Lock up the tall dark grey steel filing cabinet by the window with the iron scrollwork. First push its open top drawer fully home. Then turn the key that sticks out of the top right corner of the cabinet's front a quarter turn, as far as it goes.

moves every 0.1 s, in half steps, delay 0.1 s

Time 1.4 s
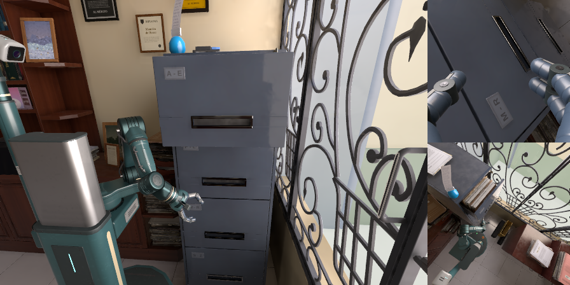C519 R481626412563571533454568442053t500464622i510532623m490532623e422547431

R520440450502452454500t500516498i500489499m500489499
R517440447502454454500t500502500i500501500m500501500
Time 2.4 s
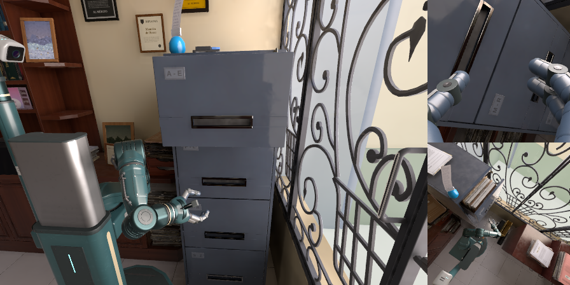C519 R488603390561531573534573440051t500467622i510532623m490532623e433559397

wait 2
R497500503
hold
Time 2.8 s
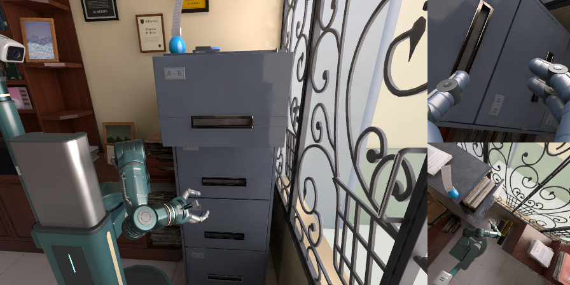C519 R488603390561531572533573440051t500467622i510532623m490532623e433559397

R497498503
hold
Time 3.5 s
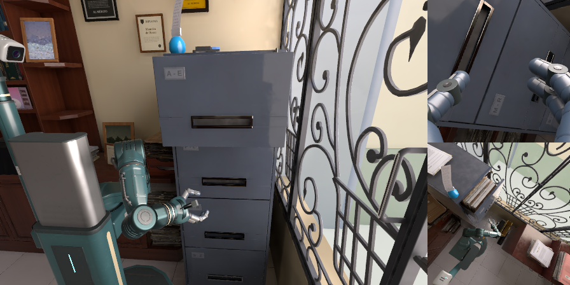C519 R487603391561531572533573440051t500467622i510532623m490532623e432559397

R499480503e501480497
R499474503e501474497
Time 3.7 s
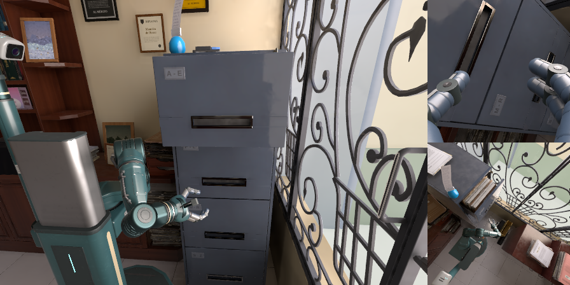C519 R487601391561531572533573440051t500467622i510532623m490532623e432557397

R497466503e500466496
R496462501e499464498
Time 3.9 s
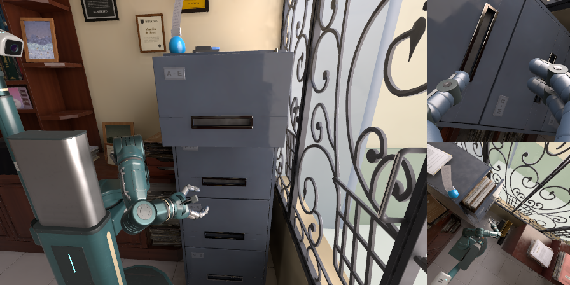C519 R488598391561531573533573440051t500467622i510532623m490532623e433554397

R498456501e500462500
R499450503e500456500
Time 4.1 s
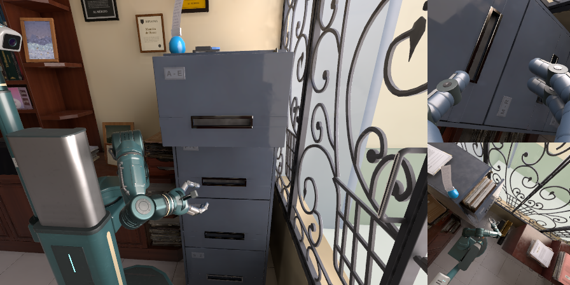C519 R487594391561531572533573440051t500467622i510532623m490532623e432550397

R499448503e500456500
R499452503e500458500
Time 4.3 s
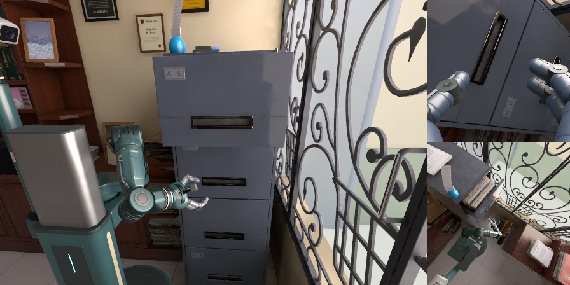C519 R487589391561531573533573440051t500467622i510532623m490532623e432545397

R499458503e501460497
R496458501e501460497
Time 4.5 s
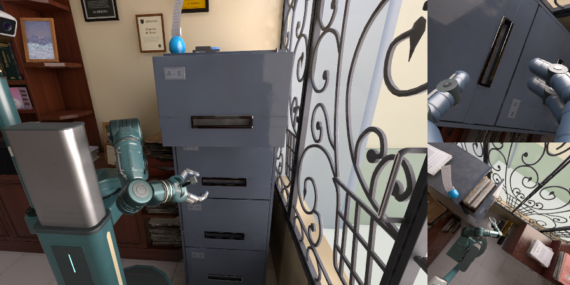C519 R488583391561531573533573440051t500467622i510532623m490532623e432540397

R497454503e501456497
R499454503e501456497
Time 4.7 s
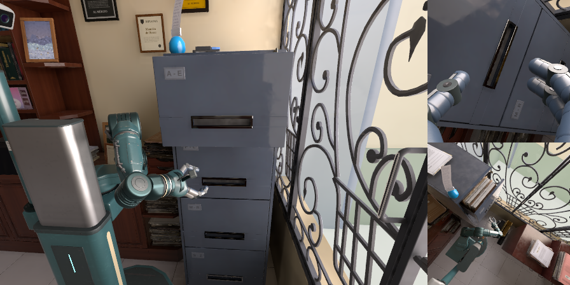C519 R487579391561531572533573440051t500467622i510532623m490532623e432535397

R499456503e501458497
R499458503e501458497
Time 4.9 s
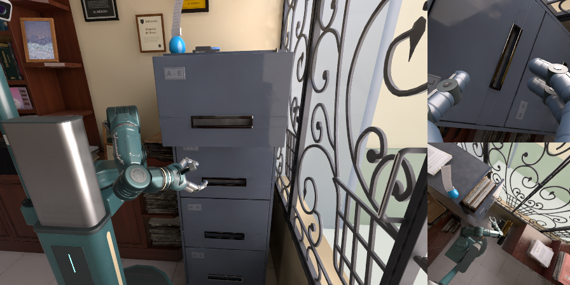C519 R488574391561531573533573440051t500467622i510532623m490532623e432530397

R497456503e501458497
R496454501e499458498
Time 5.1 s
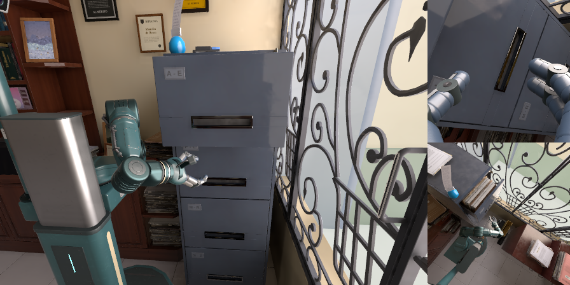C519 R488569391561531573533573440051t500467622i510532623m490532623e432525397

R498458501e501460497
R499456503e501460497
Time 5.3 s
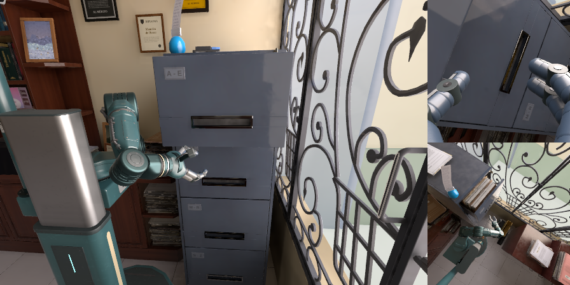C519 R487564391561531572533573440051t500467622i510532623m490532623e432521397

R499456503e501460497
R497460503e501460497
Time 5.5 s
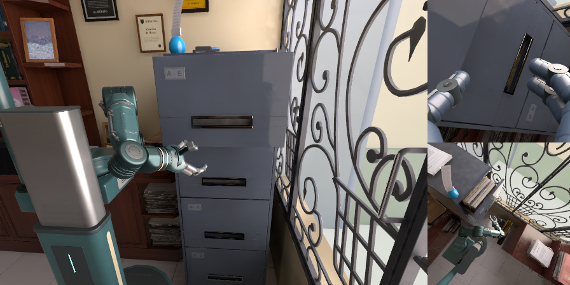C519 R488559391561531573533573440051t500467622i510532623m490532623e432516397

R497458503e501458497
R499454503e501456497
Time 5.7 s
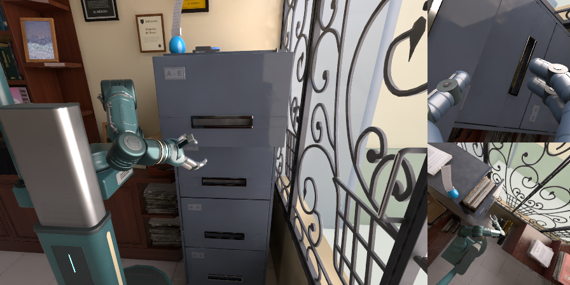C519 R487555391561531573533573440051t500467622i510532623m490532623e432511397

R499452503e501456497
R497456503e501458497
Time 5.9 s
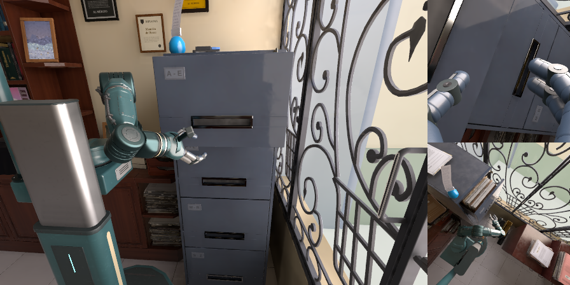C519 R488550391561531573533573440051t500467622i510532623m490532623e432506397

R497456503e501458497
R499456503e501456497
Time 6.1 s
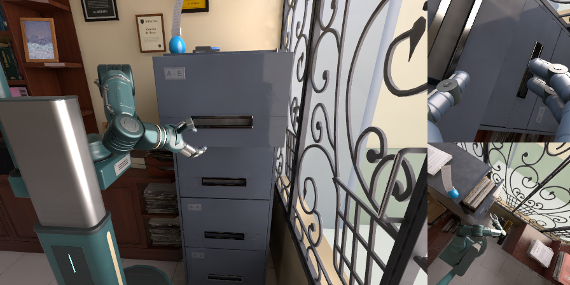C519 R487545391561531573533573440051t500467622i510532623m490532623e432501397

R499454503e501456497
R497454503e501456497
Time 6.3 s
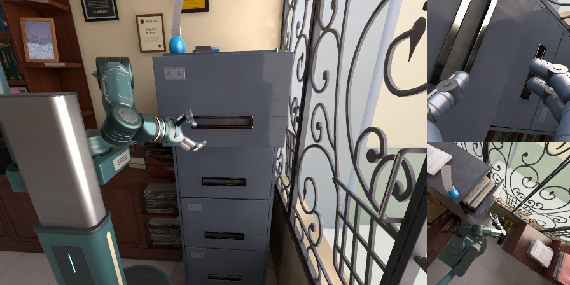C519 R488540391561531573533573440051t500467622i510532623m490532623e432496397

R497452503e499456498
R499460503e501464497
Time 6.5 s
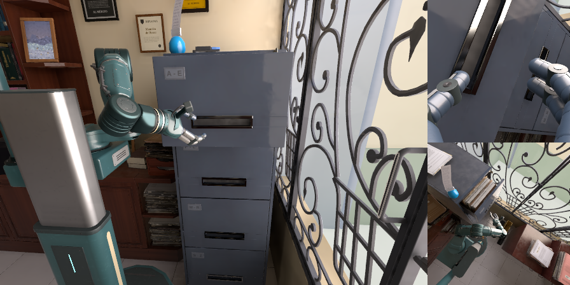C519 R488535391561531573533573440051t500467622i510532623m490532623e432491397

R499464503e501466497
R497464503e501466497
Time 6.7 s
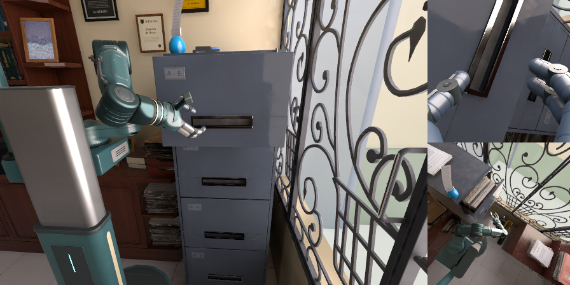C519 R488530391561531572533573440051t500467622i510532623m490532623e432487397

R497458503e501462497
R497456503e501458497
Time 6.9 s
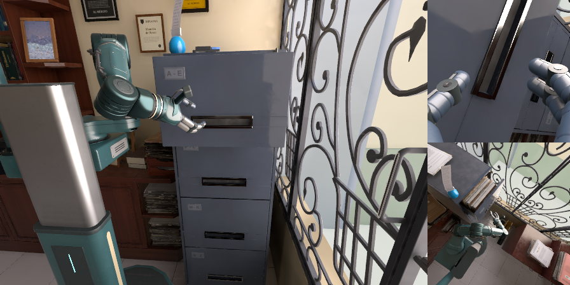C519 R488527391561531572533573440051t500467622i510532623m490532623e432483397

R497454503e501456497
R499454503e501456497
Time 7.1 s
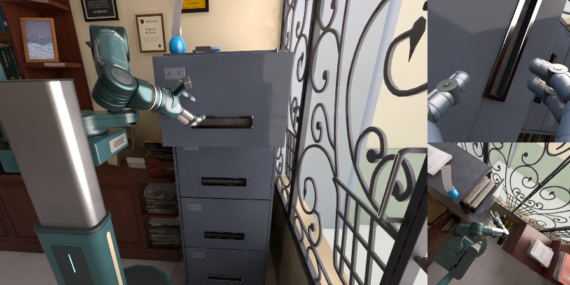C519 R487522391561531573533573440051t500467622i510532623m490532623e432478397

R499454503e501456497
R496454501e501456497
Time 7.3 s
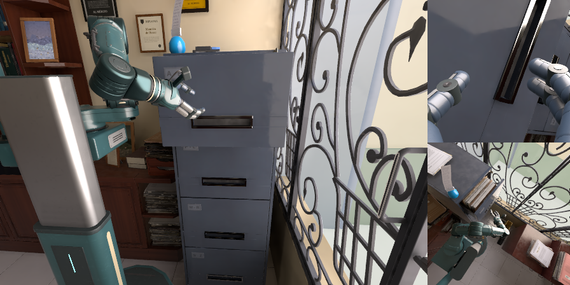C519 R488517391561531573533573440051t500467622i510532623m490532623e432473397

R497456503e500458496
R497462503e501464497
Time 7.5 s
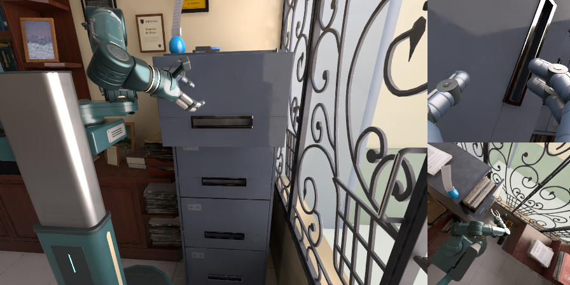C519 R488512391561531573533573440051t500467622i510532623m490532623e432468397

R499468503e502466495
R497474503e502468495
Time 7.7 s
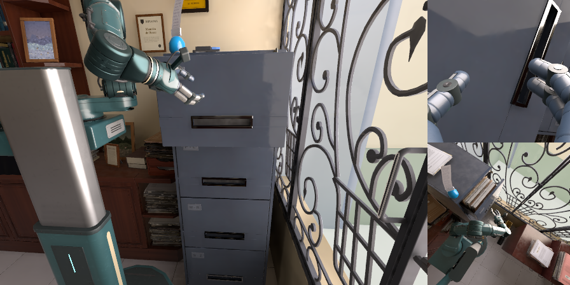C519 R487507390561531572533573440051t500467622i510532623m490532623e432464397

R497480503e501480497
R497486503e500486496
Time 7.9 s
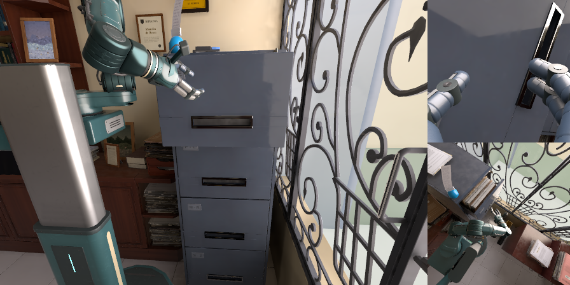C519 R487505390561531573533573440051t500467622i510532623m490532623e432460397

Re500494496
hold
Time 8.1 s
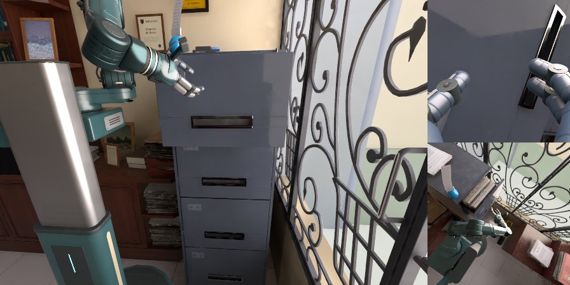C519 R487503391561531573533573440051t500467622i510532623m490532623e432458397

hold
R508496521t500502500i500498500m500498500
